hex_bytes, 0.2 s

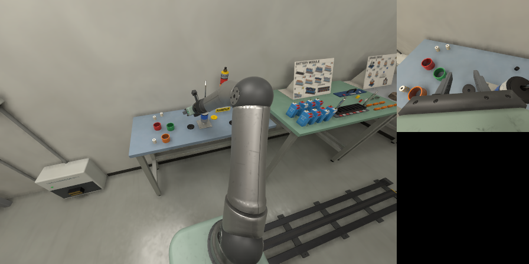R -68 505 727, -50 60 62, 78 0 62, 50. Base. Camera 1396, 0 69 72, 100 0 0

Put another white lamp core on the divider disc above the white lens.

8AB70BA248078198068F4800800800
